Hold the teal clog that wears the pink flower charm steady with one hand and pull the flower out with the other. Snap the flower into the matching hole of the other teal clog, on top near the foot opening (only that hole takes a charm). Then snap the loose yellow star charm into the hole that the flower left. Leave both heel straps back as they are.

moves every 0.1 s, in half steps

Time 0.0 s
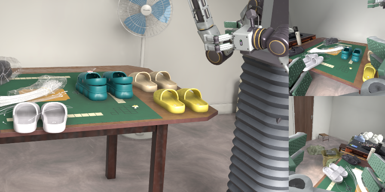C516 R507504740432508427428511568112e593588785 L556545615426507567563471572112e670613578

R504496498500500500460 L503498500
R488522498505502494460
R464560496513506485460
R447586495518508478460
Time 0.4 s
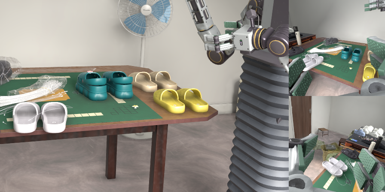C516 R502512739431517429430512571072e594587786 L556545615426507567563471572112e670613578

R444590495519508477463
R446590497519508474500
R447592498519508474500
R447592498519508477500
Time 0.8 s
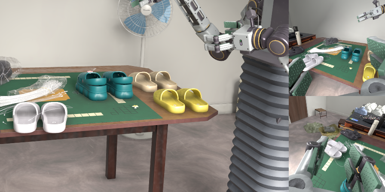C516 R490533739433539437437514576046e596583790 L556545615426507567563471572112e670613578

R447590498519508477500
R446590497520508475500
R446590497520508475500
R447590498518510476500
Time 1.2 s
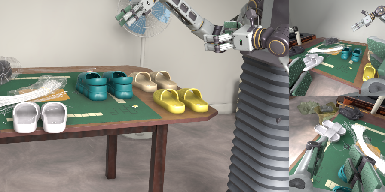C516 R477554738439560448443513581046e593574795 L556545615426507567563471572112e670613578

R447588498518510476500
R450582498518508478500e458448510
R457570498515506481500
R462562499514506483500
